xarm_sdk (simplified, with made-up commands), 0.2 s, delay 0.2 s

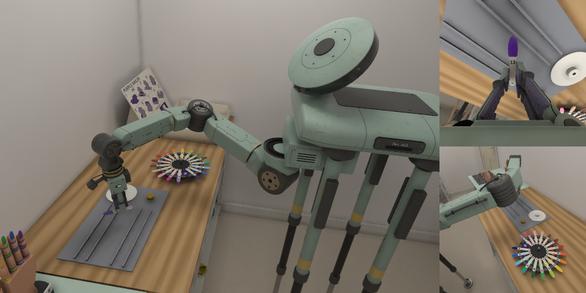R 746 110 99, -8 -6 -99, 59 -80 0, 12. Base. Camera 358 928 853, 7 -86 -50, -99 -12 7
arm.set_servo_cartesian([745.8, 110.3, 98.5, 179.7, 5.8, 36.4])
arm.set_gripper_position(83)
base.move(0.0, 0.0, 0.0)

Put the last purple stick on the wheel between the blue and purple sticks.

arm.set_servo_cartesian([694.1, -3.5, 97.8, 180.2, 5.1, 64.5])
arm.set_gripper_position(68)
base.move(-0.2, -0.2, 0.0)
